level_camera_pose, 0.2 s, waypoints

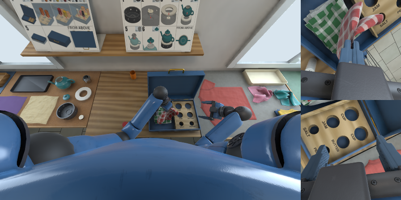R 361 698 281, -48 78 41, 26 -31 91, 93. L 111 703 285, 26 97 -2, 68 -19 -71, 3. Base. Head 0 63. Camera 893, 0 89 45, 100 0 0
R590675320452578541526469591093 L528676321526597498568481429003 B500500500 E500500

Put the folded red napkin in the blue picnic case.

L526678322527596497568479429000
